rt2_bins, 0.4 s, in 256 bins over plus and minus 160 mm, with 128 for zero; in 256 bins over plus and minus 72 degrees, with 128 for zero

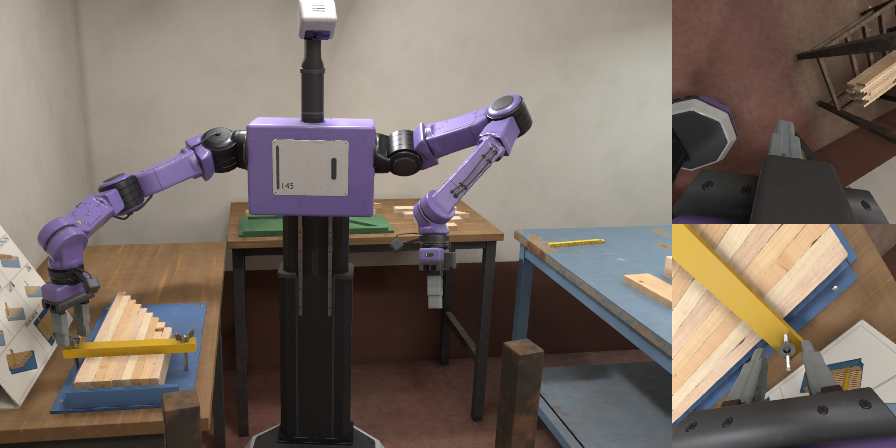R 579 -465 920, -1 0 -100, 91 -41 0, 44. L 440 305 953, 33 3 -94, 89 -34 30, 0. Base. Camera 1846 132 1530, -96 -4 -27, -4 100 1

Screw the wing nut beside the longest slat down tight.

0 106 154 132 128 128 134 137 128 128 128 128 128 128 254 128 128 128
